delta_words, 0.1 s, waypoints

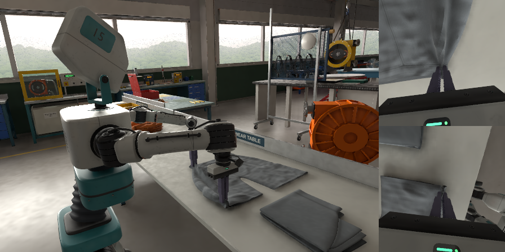R 115 574 918, -1 100 0, -85 -1 -52, 6. L -4 586 1332, 1 100 0, -85 1 -52, 9. Base. Camera 1417, -1 25 97, 100 5 0

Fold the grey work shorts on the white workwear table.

R left 22 up 17 near 14 tipright 1 open 2 L left 26 up 4 near 16 tipnear 1 close 4 B500500500
